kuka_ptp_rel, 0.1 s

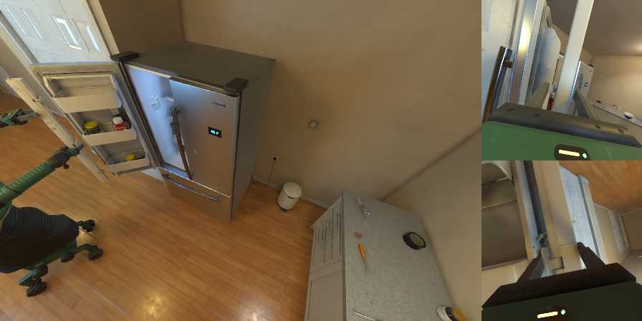R joints 33 66 83 54 -6 56 -66, 698 -9 1228, 30 90 -32, -95 32 0, 72. L joints 47 29 93 82 54 -23 93, 673 9 1518, 93 -31 17, -32 -95 0, 59. Torso joints 630. Base. Camera 1015 -1462 2131, 49 49 -72, 76 -64 8

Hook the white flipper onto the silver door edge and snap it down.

R: PTP_REL {A1 -0.06, A2 0.03, A3 -0.02, A4 -0.11, A5 -0.01, A6 0.06, A7 -0.01}
R: GRIP(62.2)
L: PTP_REL {A1 -0.11, A2 0.05, A3 -0.07, A4 -0.05, A5 0.00, A6 -0.01, A7 -0.05}
